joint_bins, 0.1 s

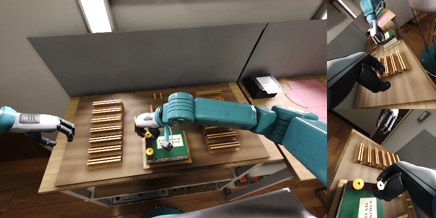R joints 53 31 -72 117 39 -67 26, 401 -15 890, 0 -1 -100, 60 80 -1, 26, tips 14 25 124, 24 66 125, 6 68 125. L joints 79 72 -88 111 107 -50 -47, 413 264 944, 0 0 -100, -26 96 0, 33, tips 15 -23 124, 24 -71 125, 7 -70 126. Torso joints 335. Base. Head -12 52. Camera 132 -15 1383, 60 -13 -79, -20 -98 0

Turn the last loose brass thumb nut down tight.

138 127 123 113 171 136 72 72 128 128 128 128 128 128 128 129 128 128 128 128 128 128 128 128 87 128 128 128 128 128 128 128 128 128 128 128 128 128 128 128
